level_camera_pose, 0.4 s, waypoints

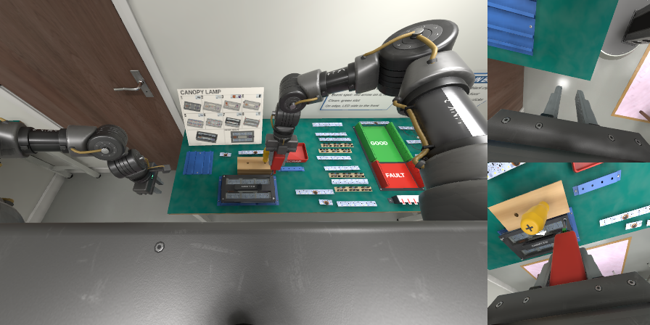R 136 581 322, -2 95 -31, 100 0 -6, 42. L -351 640 235, 0 100 0, 1 0 -100, 27. Base. Camera 781, 0 88 48, 100 0 0
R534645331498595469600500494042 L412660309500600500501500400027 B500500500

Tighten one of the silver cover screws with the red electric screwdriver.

R534647331498595469600500493032
